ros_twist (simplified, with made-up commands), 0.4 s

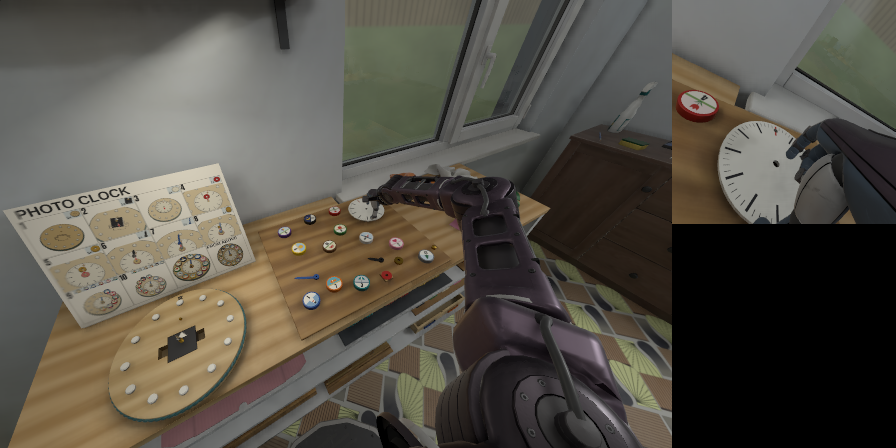R 612 -465 47, 14 6 -99, 91 -41 10, 42, tips 13 2 99, 13 77 100, 5 37 62, -9 34 56, -18 33 50. Base. Camera 123 -45 555, 64 -37 -67, -50 -87 0

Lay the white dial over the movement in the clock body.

twist: {linear: {x: 0.001, y: 0.006, z: -0.044}, angular: {x: 0.00, y: 0.00, z: 0.00}}
gripper: {position: 0.043}
thumb: {thumb_x: 0.000, thumb_y: 0.000, thumb_z: 0.000}
index: {index_x: 0.000, index_y: 0.000, index_z: 0.000}
middle: {middle_x: 0.000, middle_y: 0.000, middle_z: 0.000}
ring: {ring_x: 0.000, ring_y: 0.000, ring_z: 0.000}
little: {little_x: 0.000, little_y: 0.000, little_z: 0.000}
cmd_vel: {linear: {x: 0.000, y: 0.000}, angular: {z: 0.000}}
